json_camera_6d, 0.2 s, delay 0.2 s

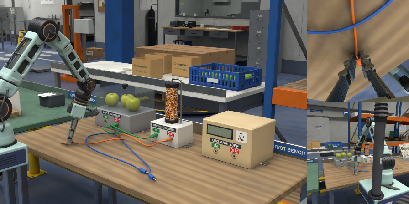R -396 178 2018, -31 94 16, 17 22 -96, 15. Base. Camera 651, 0 -97 -22
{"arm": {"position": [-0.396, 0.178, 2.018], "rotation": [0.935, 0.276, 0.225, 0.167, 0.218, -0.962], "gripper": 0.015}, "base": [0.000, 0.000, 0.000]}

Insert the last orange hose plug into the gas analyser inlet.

{"arm": {"position": [-0.396, 0.156, 2.013], "rotation": [0.935, 0.276, 0.225, 0.167, 0.217, -0.962], "gripper": 0.000}, "base": [0.000, 0.000, 0.000]}
